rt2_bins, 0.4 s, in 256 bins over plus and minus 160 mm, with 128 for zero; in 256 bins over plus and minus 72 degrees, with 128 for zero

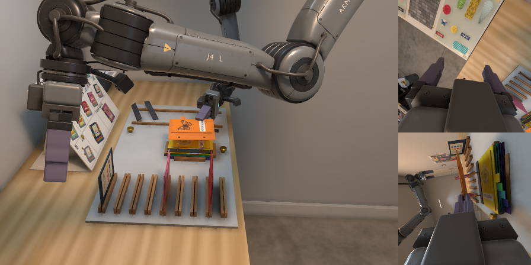R 145 -237 924, 73 66 -16, -8 -15 -99, 4. L 635 266 1177, 25 28 -93, -12 -94 -31, 94. Base. Camera 657 779 1496, -39 -78 -48, -90 43 4

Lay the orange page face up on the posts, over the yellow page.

0 129 128 109 127 127 125 255 128 128 128 128 128 128 0 128 128 128
